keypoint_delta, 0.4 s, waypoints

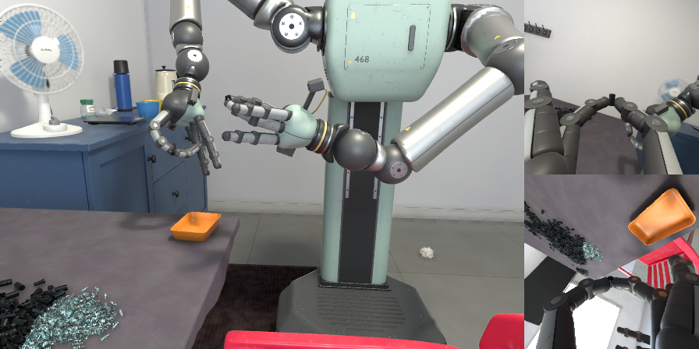R -179 156 742, -8 75 -65, 82 43 39, 1, tips 0 -11 129, 23 86 141, 0 7 131, -23 88 140. L -48 50 655, -93 -36 -8, 0 -21 98, 6, tips 0 13 145, 23 -93 137, 0 -11 146, -23 -94 136. Camera 334, 0 26 97, 100 0 0

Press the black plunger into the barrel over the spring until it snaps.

R502440488512450458481459460t500503499i500497501m500495498r500499500 L478491498501502495501500506t500497499i500497498m500504499r500500500
